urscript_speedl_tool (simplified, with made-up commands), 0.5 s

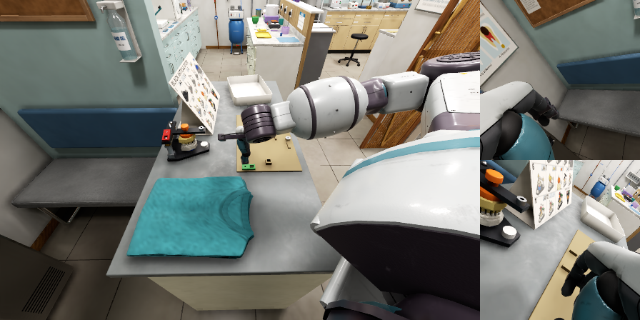R 13 496 517, -1 100 1, -10 -1 100, 20, tips 24 30 133, 25 86 135, 8 54 92. L -563 104 208, 0 100 0, 73 1 -68, 119, tips 22 14 152, 30 -130 154, 6 -130 154. Base. Head -47 45. Camera 571, 0 71 70, 100 0 0

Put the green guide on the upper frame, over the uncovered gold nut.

right: speedl(in_tool([-0.024, -0.006, 0.056, -0.01, -0.01, 0.09]), a=5)
right: rq_move(211)
right: set_thumb([0.000, 0.000, 0.000])
right: set_index([0.000, 0.000, 0.000])
right: set_middle([0.000, 0.000, 0.000])
left: speedl(in_tool([0.000, 0.000, 0.000, 0.00, 0.00, 0.00]), a=5)
left: rq_move(0)
left: set_thumb([0.000, 0.000, 0.000])
left: set_index([0.000, 0.000, 0.000])
left: set_middle([0.000, 0.000, 0.000])
set_base([0.000, 0.000, 0.000])
set_head([0.00, 0.00])
